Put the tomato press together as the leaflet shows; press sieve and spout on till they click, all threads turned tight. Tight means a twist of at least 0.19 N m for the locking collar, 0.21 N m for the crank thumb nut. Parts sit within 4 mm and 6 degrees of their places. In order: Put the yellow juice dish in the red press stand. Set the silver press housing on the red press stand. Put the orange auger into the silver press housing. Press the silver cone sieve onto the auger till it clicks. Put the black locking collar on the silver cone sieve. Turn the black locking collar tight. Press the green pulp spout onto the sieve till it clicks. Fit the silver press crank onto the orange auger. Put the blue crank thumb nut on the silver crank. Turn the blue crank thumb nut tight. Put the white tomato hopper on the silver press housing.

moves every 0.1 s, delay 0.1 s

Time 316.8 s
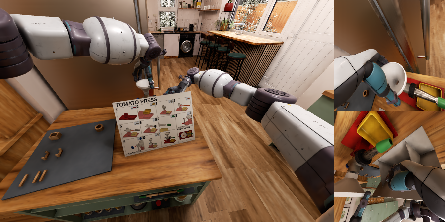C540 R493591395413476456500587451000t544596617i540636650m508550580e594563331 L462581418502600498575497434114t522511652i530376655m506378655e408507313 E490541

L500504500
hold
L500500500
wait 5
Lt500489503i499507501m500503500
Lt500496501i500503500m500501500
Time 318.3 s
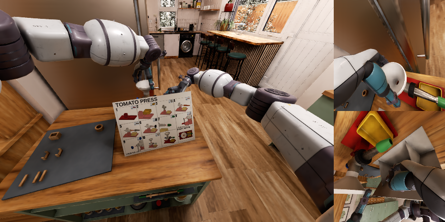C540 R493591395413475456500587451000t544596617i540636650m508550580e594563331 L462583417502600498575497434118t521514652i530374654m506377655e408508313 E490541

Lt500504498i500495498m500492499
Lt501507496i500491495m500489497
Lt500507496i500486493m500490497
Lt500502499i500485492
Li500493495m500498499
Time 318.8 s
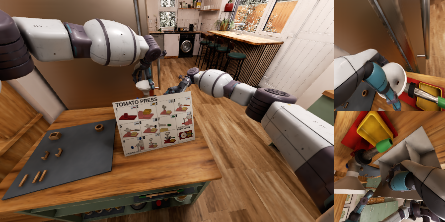C540 R493591395413475456500587451000t544596617i540636650m508550580e594563331 L462583417502600499575497434119t521522648i530368653m506366652e408508313 E490541

Li500499499
Li500504501
Lt500499499
hold
hold
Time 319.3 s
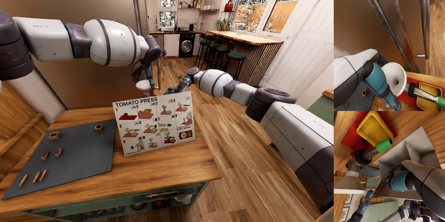C540 R493591395413475456500587451000t544596617i540636650m508550580e594563331 L462583417502600498575497434119t521520649i530364650m505364651e408508313 E490541

hold
L500489500
L500477499
L499468489
L498467478e487477487
L497467470
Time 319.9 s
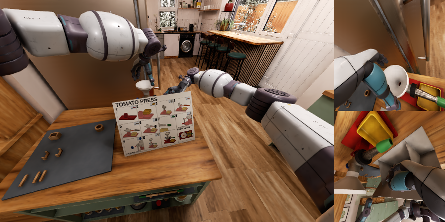C540 R493591395413475456500587451000t544596617i540636650m508550580e594563331 L462575415502600498575497434119t521519648i530364650m505364651e406504311 E490541

L497471466
L498478471
L499484480
L500493490
hold
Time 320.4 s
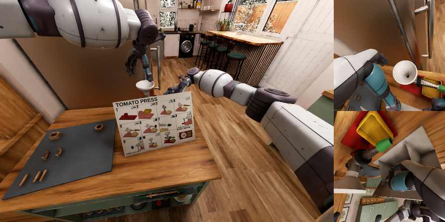C540 R493591395413476456500587452000t544596617i540636650m508550580e594563332 L461561401503600499575498434119t521519648i530364650m505364651e398495304 E490541

hold
hold
hold
hold
hold
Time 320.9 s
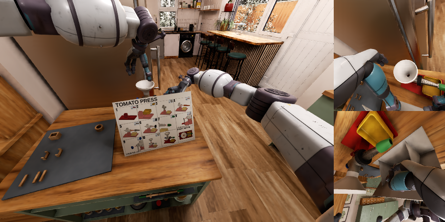C540 R493591395413475456500587451000t544596617i540636650m508550580e594563331 L461561400503600498575497434119t521519648i530364650m505364651e397494303 E490541

hold
hold
hold
hold
hold
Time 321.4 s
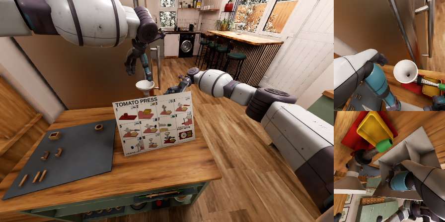C540 R493591395413475456500587451000t544596617i540636650m508550580e594563331 L461561400502600498575497434119t521519648i530364650m505364651e397494303 E490541

done
